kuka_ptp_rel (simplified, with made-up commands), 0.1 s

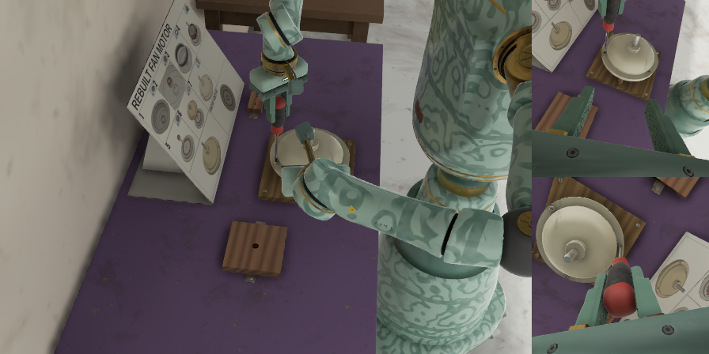R joints 104 4 -109 83 127 -87 160, 460 27 216, 0 0 -100, 85 53 0, 26. L joints 70 74 -73 107 148 -73 -51, 415 242 257, 0 -76 -64, -100 0 1, 60. Torso joints 381. Base. Camera 529 1022 1090, -3 -68 -73, -100 4 0

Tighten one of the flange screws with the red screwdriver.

R: PTP_REL {A1 -1.64, A2 0.46, A3 2.09, A4 -0.07, A5 -0.94, A6 -2.28, A7 -11.28}
R: GRIP(0.5)
L: PTP_REL {A1 0.00, A2 -0.07, A3 -0.01, A4 -0.12, A5 0.02, A6 -0.05, A7 -0.02}
